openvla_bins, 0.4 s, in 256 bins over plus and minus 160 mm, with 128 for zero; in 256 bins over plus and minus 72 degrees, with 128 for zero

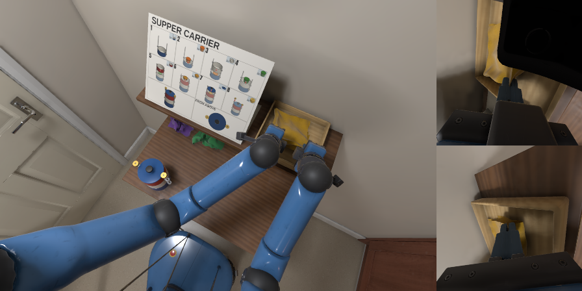R 298 12 719, 29 -29 91, -35 86 38, 3. L 195 -39 739, 35 -26 90, -34 86 38, 3. Base. Camera 1037, 2 -40 -92

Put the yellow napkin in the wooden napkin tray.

122 143 133 125 127 128 7 122 142 133 126 126 129 11 128 128 128
